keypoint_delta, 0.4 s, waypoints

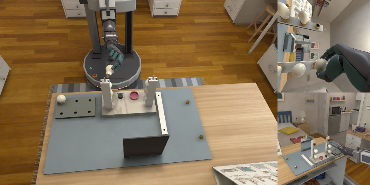R -102 733 638, -34 23 -91, 73 -54 -41, 36, tips 15 18 122, 24 69 123, 6 70 123, -8 28 64, -17 31 56. Base. Camera 973, 4 83 56, 100 -5 0

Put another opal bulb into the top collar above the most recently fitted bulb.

R549515526535443471532490499t501524493i498490498m500489496r500500499l500500501 B500500500
